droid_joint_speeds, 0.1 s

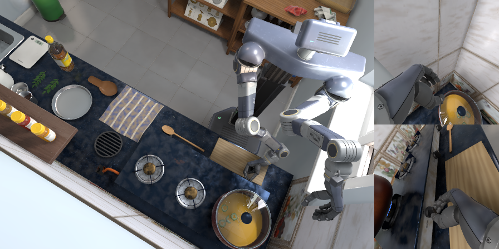R joints -29 67 -118 54 40 -96 -122, 511 64 61, 95 7 -30, -8 -90 -44, 4, tips 16 38 123, 22 58 125, 7 56 123, -10 43 56, -22 42 50. L joints -31 106 37 53 -70 -96 55, 655 154 574, 48 -31 -82, -46 -89 7, 35, tips 15 -22 124, 21 -71 126, 4 -72 125, -13 -72 122, -27 -74 109. Torso joints 658. Base. Camera 841 -283 1386, -35 -7 -93, -37 93 7

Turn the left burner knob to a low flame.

[-0.40, 0.01, -0.29, -0.51, 0.35, -0.23, -0.87, 1.00, 0.000, 0.000, 0.000, 0.000, 0.000, 0.000, 0.000, 0.000, 0.000, 0.000, 0.000, 0.000, 0.000, 0.000, 0.000, 0.02, 0.04, 0.00, -0.06, 0.00, -0.01, 0.02, 0.64, 0.000, 0.000, 0.000, 0.000, 0.000, 0.000, 0.000, 0.000, 0.000, 0.000, 0.000, 0.000, 0.000, 0.000, 0.000, -0.014, 0.000, 0.000, 0.00]
